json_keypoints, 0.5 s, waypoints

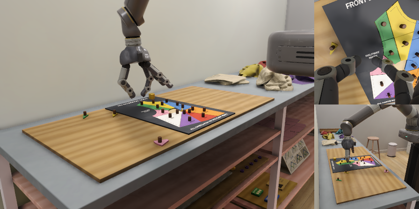R 700 125 92, -1 -4 -100, -22 -97 4, 22, tips 0 -24 176, 30 125 157, 0 21 178, -30 125 157. Base. Camera -153 671 315, 77 -58 -26, -60 -80 -3
{"arm": {"points": [701.2, 130.5, 212.4, 704.6, 145.7, 91.6, 695.4, 105.0, 93.4], "thumb": [0.0, -23.7, 175.7], "index": [30.3, 124.8, 156.9], "middle": [0.0, 21.5, 178.2], "ring": [-30.3, 124.6, 157.0]}, "base": [0.0, 0.0, 0.000]}

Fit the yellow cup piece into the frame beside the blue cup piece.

{"arm": {"points": [726.4, 221.1, 190.1, 729.6, 236.3, 69.3, 721.0, 195.4, 71.2], "thumb": [0.0, -24.7, 175.7], "index": [30.3, 124.7, 157.5], "middle": [0.0, 21.0, 178.2], "ring": [-30.3, 124.9, 156.7]}, "base": [0.0, 0.0, 0.001]}
